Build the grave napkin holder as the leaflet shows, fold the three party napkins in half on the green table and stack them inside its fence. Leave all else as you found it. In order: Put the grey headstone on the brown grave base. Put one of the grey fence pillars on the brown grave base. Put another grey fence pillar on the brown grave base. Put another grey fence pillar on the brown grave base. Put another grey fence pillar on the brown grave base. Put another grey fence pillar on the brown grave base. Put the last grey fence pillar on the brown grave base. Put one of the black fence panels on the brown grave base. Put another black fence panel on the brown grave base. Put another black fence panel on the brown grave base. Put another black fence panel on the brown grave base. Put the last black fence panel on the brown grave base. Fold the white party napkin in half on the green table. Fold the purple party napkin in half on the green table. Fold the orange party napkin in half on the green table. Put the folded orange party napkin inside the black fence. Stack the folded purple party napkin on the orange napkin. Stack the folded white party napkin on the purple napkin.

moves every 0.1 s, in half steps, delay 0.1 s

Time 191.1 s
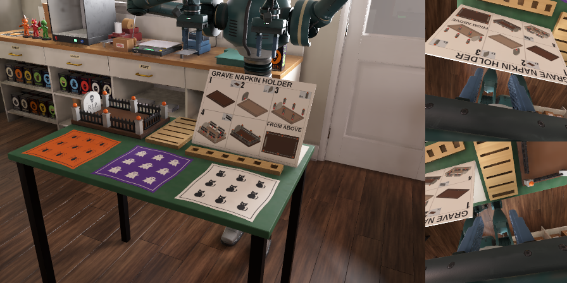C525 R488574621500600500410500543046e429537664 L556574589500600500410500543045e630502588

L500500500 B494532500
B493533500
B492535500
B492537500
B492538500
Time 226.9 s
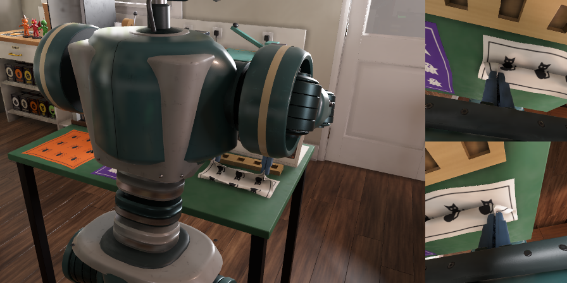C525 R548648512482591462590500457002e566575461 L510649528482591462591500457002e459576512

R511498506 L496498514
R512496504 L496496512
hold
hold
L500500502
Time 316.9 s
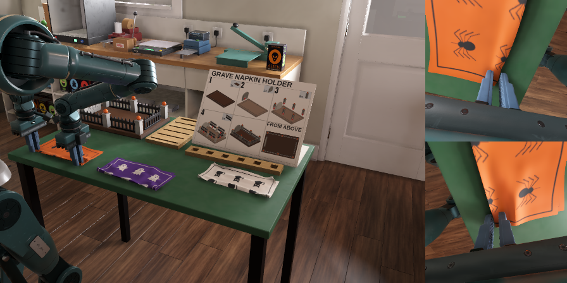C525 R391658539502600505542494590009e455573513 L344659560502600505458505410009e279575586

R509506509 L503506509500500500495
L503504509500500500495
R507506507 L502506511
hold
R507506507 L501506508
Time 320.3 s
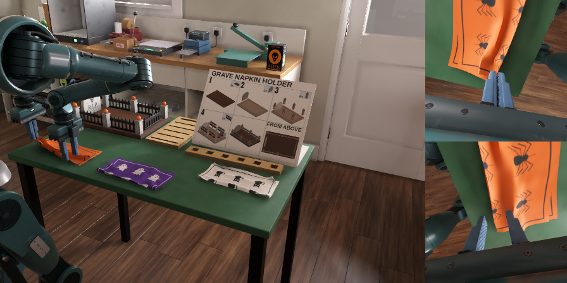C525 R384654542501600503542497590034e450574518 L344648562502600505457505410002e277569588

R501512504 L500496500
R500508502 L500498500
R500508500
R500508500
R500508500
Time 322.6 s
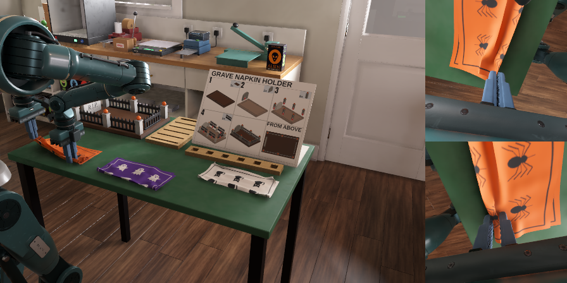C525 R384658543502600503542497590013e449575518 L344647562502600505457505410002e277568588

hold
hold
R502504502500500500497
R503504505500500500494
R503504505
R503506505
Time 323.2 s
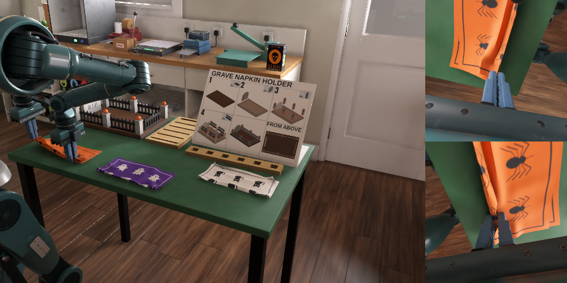C525 R384658543501600503542497591009e449575518 L344647562502600505457505410002e277568588

R505506507
hold
hold
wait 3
R503504505
R503502505
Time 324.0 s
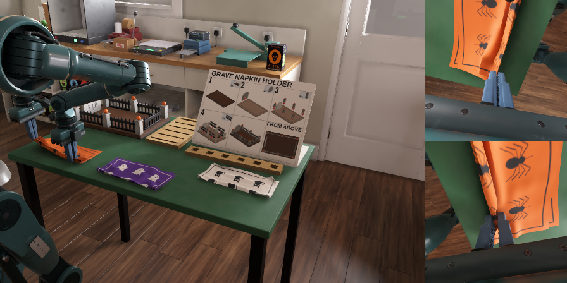C525 R384658544501600502542497591009e449575518 L344647562502600505457505410002e277568588

R503500505
R504498503
R502494502
R500492500
R500492500
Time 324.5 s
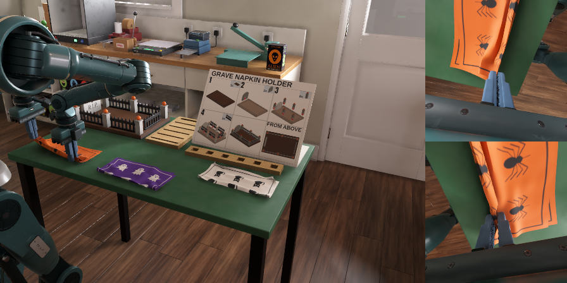C525 R385657544502600503542497591008e449574518 L344647562502600505457505410002e277568588

R500490500
R500486500
R500482500
R500480500
R500482500
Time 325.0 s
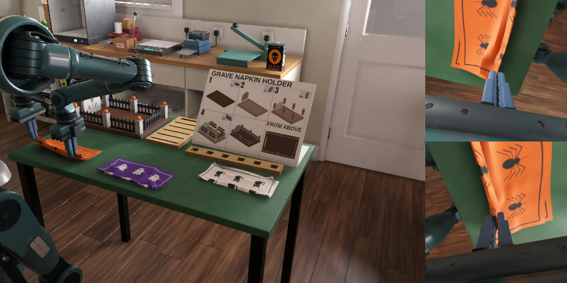C525 R385653544502600503542497591007e450572518 L344647562502600505457505410002e277568588

R500490500
Re499492504
hold
hold
hold
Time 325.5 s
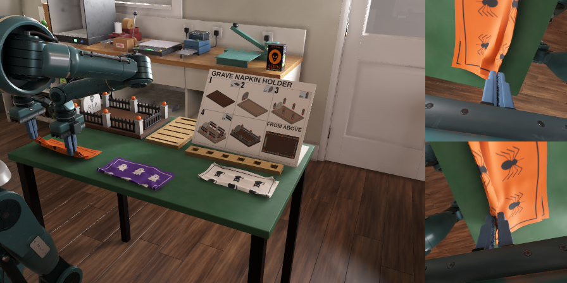C525 R385651544502600503542497591007e450571519 L344647562502600505457505410002e277568588

R500494500 L502496500
R502488502 L502490502500500498500
R503476505 L503478507
R503466507 L503470509
R503462507502500500500 L505466509
R503462509 L505466509
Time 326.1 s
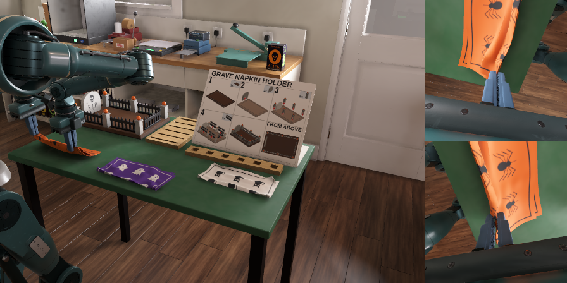C525 R385645545502600503542497591007e452567519 L344642563503600505457506410002e276565588

R505462509 L506466513
R504462511 L508468515
R506464513 L507470517
R507464517 L507470517
R509466518 L509470518
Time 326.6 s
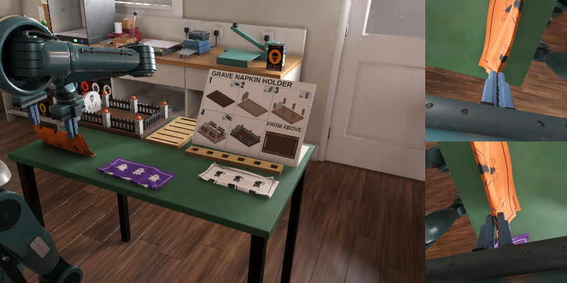C525 R386635548501600504542496591007e453561519 L346633567503600505457506410002e275560589

R509466518 L509470518
R509468520502500500500 L509470518
R509468522 L509470518
R509468520e502474502 L509472520e500478502
R511468520500500498500 L509472522
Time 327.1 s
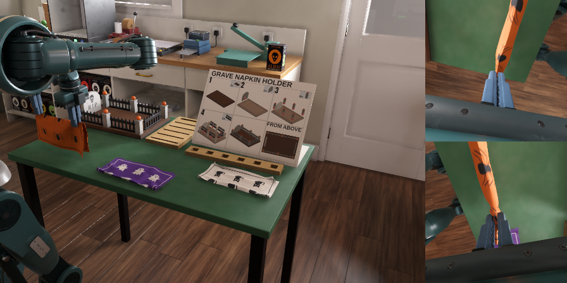C525 R389626553501600505542495591007e454556518 L349625572503600505457506410002e276556589

R511468522 L511474522
R510470524 L511474522
R512472526 L511474522
R514474527 L513476522
R514474527 L512478524
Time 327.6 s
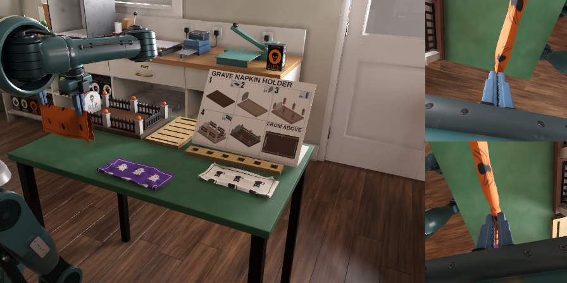C525 R392618560502600505542495591007e454551519 L351618578503600505457506410002e277552590

R514474528502500500500 L512476526
R512476528 L512476526
R512476526 L510480524
R509482520 L507484517
R506490513 L504490511
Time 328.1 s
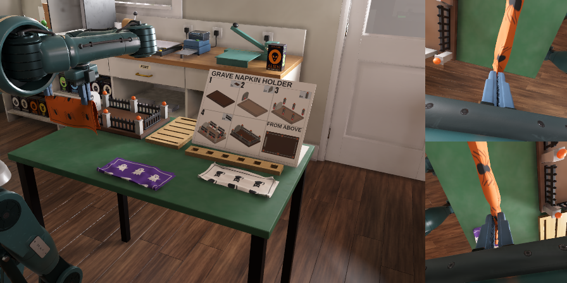C525 R395611567502600505542494591007e454548519 L355612585502600505457506410002e279549590

R503496507 L503496505
hold
L500500500
hold
hold
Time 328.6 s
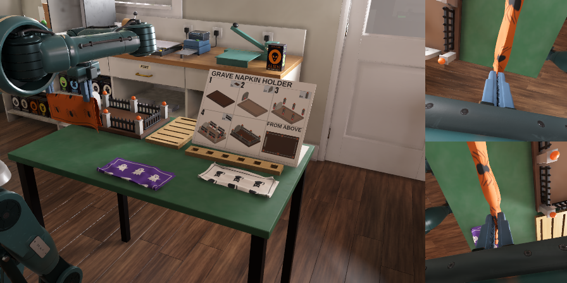C525 R396610568502600505542494591007e454548519 L355611586502600505457506410002e279549590

hold
hold
hold
hold
hold
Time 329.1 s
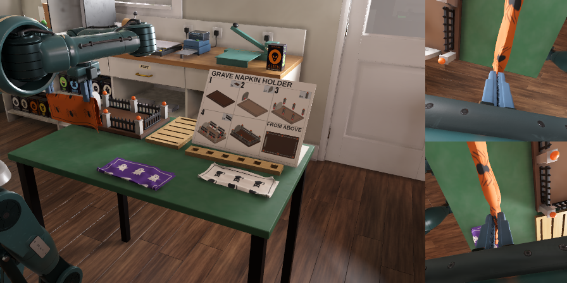C525 R396610568502600505542494591007e454548519 L355611586503600505457506410002e279549590

hold
hold
R502496502 L502496502502500498500
R503492505502502498500 L503492507
R506486511505502497500 L506488511505500497500
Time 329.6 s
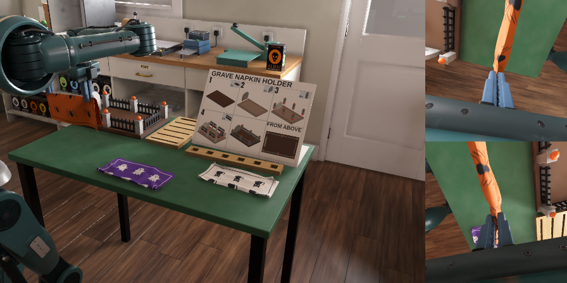C525 R396610568502600505542494590007e454548519 L355611586503600506457507410002e279549590

R510482516507500497500 L510482516507500497500
R513474522509500495500 L513474522509500495500
R516468527511500494500 L514468527511500496500
R517464531513500494500 L517464533513500494500e506476499
R521462536513500492500e498472498 L520464538515500492500
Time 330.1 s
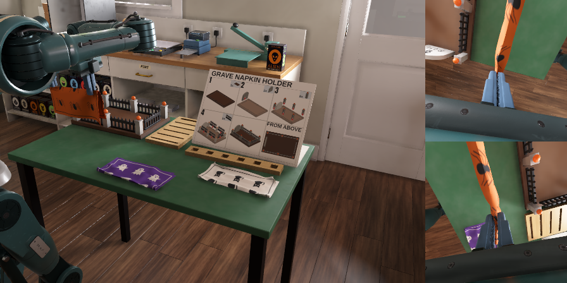C525 R399603574506599514542485589007e454544519 L358604592507599514458515411002e280545590

R522468540513500492500 L522468540513500494500
R523474546513500492500 L521474544513500494500
R525484548513500494500 L523484548513500494500
R526488551515500494500 L524490552515498492500
R524496550515500494500 L526496553515500492500
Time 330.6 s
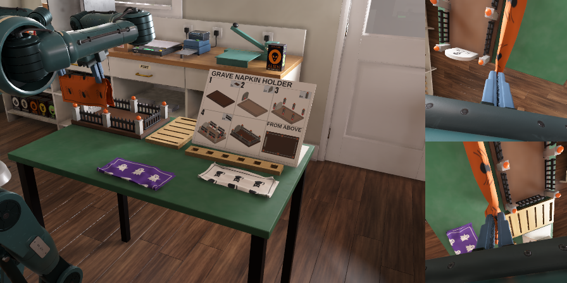C525 R405596586512596526541471587007e453540519 L364598604512596526459529413002e282543590

R524500550513500494500 L524498550513500494500
R524500550511500494500 L524500550511500494500
R526500551511500494500 L522500550513500494500
R524502550513500494500e493500507 L522500550513500494500
R524502550513500494500e491498509 L524500552513500494500
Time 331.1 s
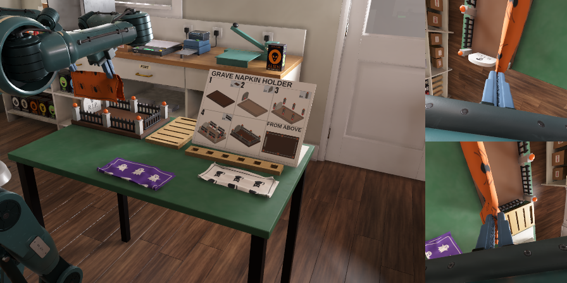C525 R412596599517591537539459583007e450541522 L371597618518591538461542418002e286544591

R524500550513500494500 L524500552513500494500
R526502551513500494500 L524502550513500494500
R524504550513500494500 L522502550511500494500
R525504548511500494500 L522504550511500496500
R525506548511500494500 L522506550511500496500
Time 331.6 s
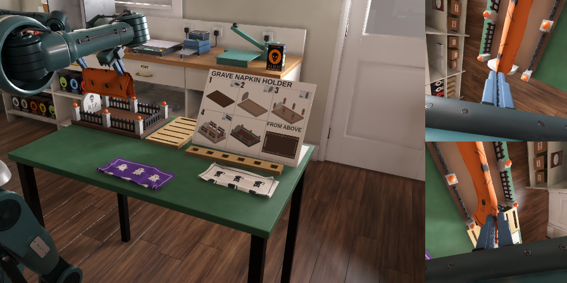C525 R418596613522585547537448577007e447543525 L377598631523585547464552423002e291546592

R525508548511500494500 L522508550511500496500e524502500
R525510548509500495500 L522510550511500496500
R525510548509500495500e479510517 L523508548511500496500
R523512548511500496500e479508515 L523512548511498494500
R521516546511500494500 L523514548511500494500
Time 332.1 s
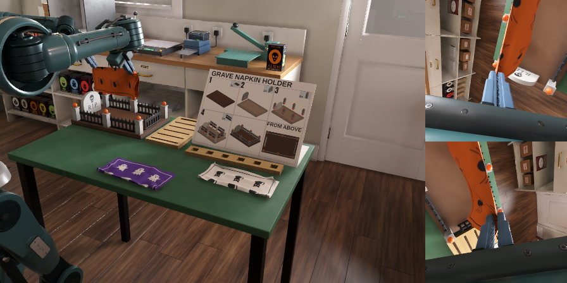C525 R425599627526580554534440572007e442547530 L384600645526580555466561428002e299548592

R522524542511500496500 L519524544509500495500
R520530540509500495500 L518528539509500495500
R514540528 L516540529
R511544520 L509546522
R508546513 L506546515
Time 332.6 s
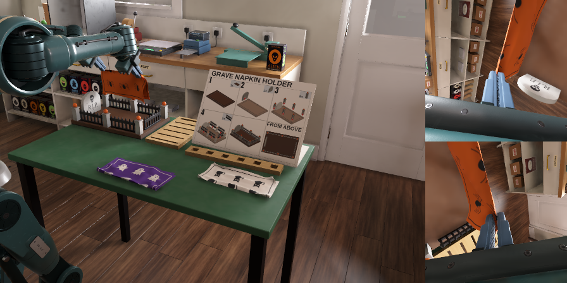C525 R429607637529575559532434568007e435554533 L388609655529575560468566432002e306555591

R504542511 L504542511
R503536507 L503536507
R501528504 L501528504
R502518502 L502518502
R502510502 L502512502
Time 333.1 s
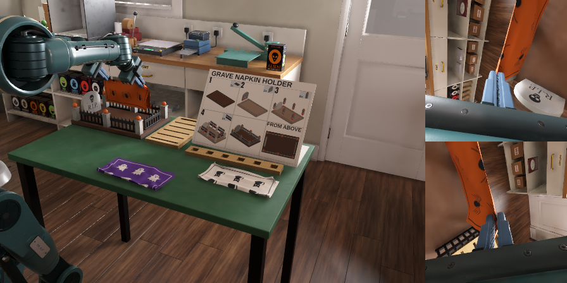C525 R430617639529575559532434568007e432560535 L389618657529575560469566432002e309560590

hold
R500502500
hold
hold
hold
